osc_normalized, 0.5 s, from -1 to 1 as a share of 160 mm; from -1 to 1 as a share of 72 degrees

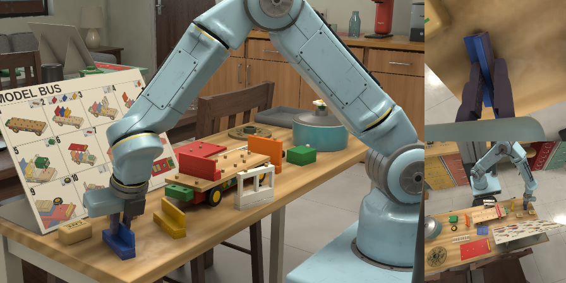R 455 349 39, 33 -13 -94, -35 -94 0, 13. Camera -273 1010 485, 59 -76 -28, -79 -62 0

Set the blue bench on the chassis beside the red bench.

[0.005, 0.014, -0.004, 0.002, 0.001, 0.000, 1.00]
